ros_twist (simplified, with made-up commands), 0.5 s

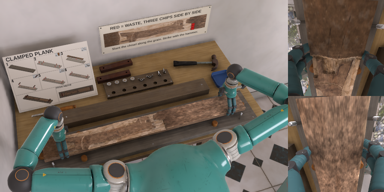R 402 -413 55, 0 -1 -100, -100 1 0, 101, tips 0 -59 146, 12 58 147, -12 59 147. L 406 407 55, -1 1 -100, 100 -1 -1, 100, tips 0 61 146, 12 -57 147, -12 -57 147. Base. Camera -474 304 1376, 61 -20 -77, -30 -95 0

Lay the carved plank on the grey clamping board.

right_twist: {linear: {x: 0.000, y: 0.001, z: -0.016}, angular: {x: 0.00, y: 0.00, z: 0.00}}
right_gripper: {position: 0.086}
right_thumb: {thumb_x: 0.000, thumb_y: 0.000, thumb_z: 0.000}
right_index: {index_x: 0.000, index_y: 0.000, index_z: 0.000}
right_middle: {middle_x: 0.000, middle_y: 0.000, middle_z: 0.000}
left_twist: {linear: {x: 0.000, y: 0.001, z: -0.015}, angular: {x: -0.01, y: 0.00, z: 0.00}}
left_gripper: {position: 0.086}
left_thumb: {thumb_x: 0.000, thumb_y: 0.000, thumb_z: 0.000}
left_index: {index_x: 0.000, index_y: 0.000, index_z: 0.000}
left_middle: {middle_x: 0.000, middle_y: 0.000, middle_z: 0.000}
cmd_vel: {linear: {x: 0.000, y: 0.000}, angular: {z: 0.000}}
